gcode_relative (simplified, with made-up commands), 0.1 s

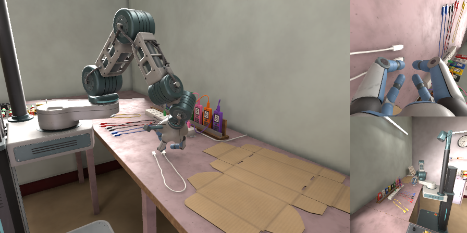R 405 -212 50, 19 65 -74, 83 29 47, 32, tips 0 -25 158, 26 0 158, 0 25 157, -26 0 158. Base. Camera -42 -921 416, 54 79 -30, 83 -56 1

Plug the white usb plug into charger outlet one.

G91 G1 X-3.5 Y0.4 Z-4.5 A1.5 B-0.4 C0.1 S31.9
